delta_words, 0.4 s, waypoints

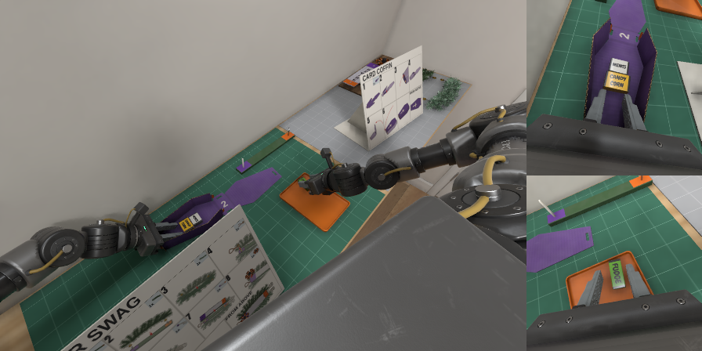R 154 646 499, -38 74 55, 83 0 56, 42. L -273 670 321, 57 69 45, 62 0 -79, 30. Base. Head -31 51. Camera 1549, 0 78 63, 100 0 0

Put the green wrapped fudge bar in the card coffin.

R left 5 down 16 away 7 tipaway 0 L left 1 down 9 near 2 tipnear 1 tipleft 1 B500500500
